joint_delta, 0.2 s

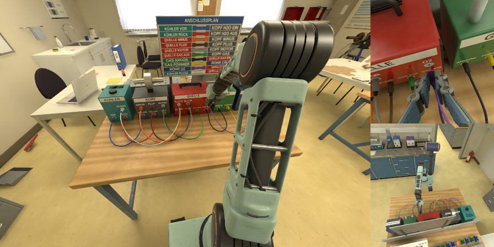R joints 18 23 3 97 16 26 -27, 663 -134 119, 57 -1 -82, -1 -100 1, 13. Torso joints 252. Base. Head -9 41. Camera 3 123 547, 74 -11 -66, -15 -99 0

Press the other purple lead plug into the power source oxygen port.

R493512496481496505508487 B500500500 E501500
